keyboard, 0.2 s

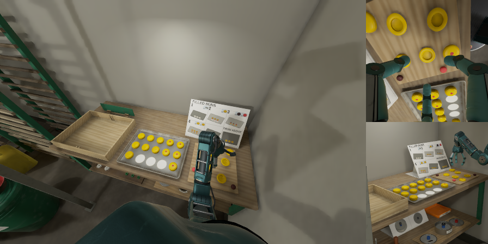R 169 659 359, 0 100 0, -87 0 -49, 75, tips 0 -46 152, 40 23 152, -40 23 152. Base. Head 47 45. Camera 1598, 0 71 71, 100 0 0

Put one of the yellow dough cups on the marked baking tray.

> f18
